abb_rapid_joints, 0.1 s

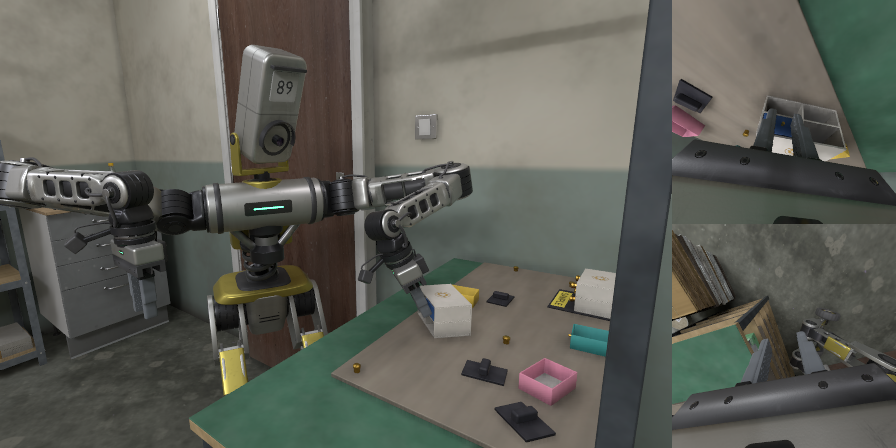R joints 136 65 -124 122 110 -88 115, 350 -270 155, 0 0 -100, -89 -45 0, 36. L joints 106 53 -112 124 78 -97 -35, 382 276 66, 11 40 -91, -97 26 0, 22. Torso joints 298. Base. Camera 1077 -159 434, -92 32 -21, 33 94 -3
T_ROB_R: MoveAbsJ [136.3,64.5,-124.2,122.4,110.1,-87.9,114.8], vmax, fine, tool0;
T_ROB_R: g_MoveTo 36.4;
T_ROB_L: MoveAbsJ [105.7,52.8,-111.6,124.0,78.5,-97.5,-35.4], vmax, fine, tool0;
T_ROB_L: g_MoveTo 22.0;
Set_torso [298.5];
Set_base [0.0,0.0,0.0];

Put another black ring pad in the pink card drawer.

T_ROB_L: MoveAbsJ [105.9,51.9,-111.0,124.3,79.4,-98.1,-34.3], vmax, fine, tool0;
